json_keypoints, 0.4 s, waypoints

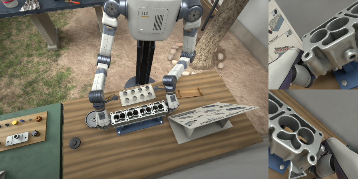R 622 -249 75, 0 0 -100, 96 28 0, 13, tips 15 32 124, 21 60 125, 4 59 126, -12 59 122, -27 63 110. L 508 153 51, 20 -4 -98, -93 -33 -17, 0, tips 17 -43 120, 21 -56 122, 5 -32 107, -8 -27 89, -19 -31 84. Base. Camera 854 -77 950, -49 -1 -87, -4 100 1
{"right": {"points": [622.2, -248.7, 195.0, 606.0, -253.3, 75.0, 637.5, -244.1, 74.9], "thumb": [15.0, 31.8, 124.3], "index": [20.9, 60.0, 125.4], "middle": [3.9, 59.3, 125.5], "ring": [-12.4, 58.8, 121.9], "little": [-27.3, 63.0, 109.5]}, "left": {"points": [484.8, 157.3, 169.0, 499.0, 149.5, 49.7, 517.6, 156.2, 53.2], "thumb": [17.5, -43.0, 120.2], "index": [21.3, -55.6, 121.6], "middle": [5.4, -31.6, 107.2], "ring": [-8.0, -27.2, 89.1], "little": [-18.6, -30.6, 84.3]}, "base": [0.0, 0.0, 0.000]}

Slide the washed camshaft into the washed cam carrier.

{"right": {"points": [621.3, -249.3, 195.6, 611.4, -252.1, 75.6, 630.6, -246.4, 75.6], "thumb": [15.0, 38.2, 124.3], "index": [20.9, 52.0, 125.5], "middle": [3.8, 50.5, 125.7], "ring": [-12.4, 51.0, 122.0], "little": [-27.3, 53.2, 109.5]}, "left": {"points": [483.5, 156.0, 173.9, 497.8, 147.9, 54.7, 516.4, 154.4, 58.1], "thumb": [17.5, -61.8, 111.8], "index": [20.6, -47.9, 119.2], "middle": [5.2, -24.0, 98.5], "ring": [-8.2, -27.2, 88.7], "little": [-16.7, -30.7, 83.9]}}
